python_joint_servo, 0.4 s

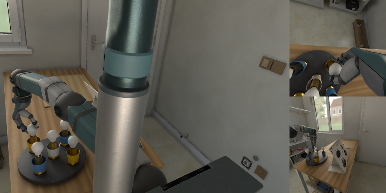R joints -17 69 32 79 -29, 680 185 159, -42 -44 -80, 55 58 -61, 38, tips 14 18 124, 22 72 125, 4 72 125. Torso joints 614. Base. Camera -235 280 796, 71 -55 -44, -55 -82 14
arm.servo_j([-0.295, 1.204, 0.558, 1.387, -0.514])
arm.gripper.move(0.038)
arm.move_thumb(0.014, 0.018, 0.124)
arm.move_index(0.022, 0.072, 0.125)
arm.move_middle(0.004, 0.072, 0.125)
torso.move(0.614)
base.move(0.000, 0.000, 0.000)

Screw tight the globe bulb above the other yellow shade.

arm.servo_j([-0.245, 1.124, 0.712, 1.310, 0.347])
arm.gripper.move(0.023)
arm.move_thumb(0.018, 0.032, 0.121)
arm.move_index(0.021, 0.062, 0.123)
arm.move_middle(0.004, 0.068, 0.124)
